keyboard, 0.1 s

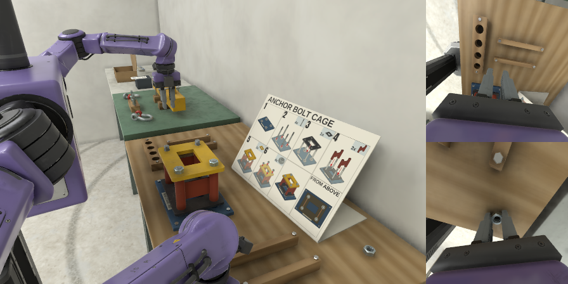R -10 523 320, 0 100 0, 81 -1 -59, 23. L -173 326 1017, 0 100 0, 93 0 37, 20. Base. Camera 538, 0 43 90, 100 1 0

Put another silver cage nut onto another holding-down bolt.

R> r15 w4 q1 x23
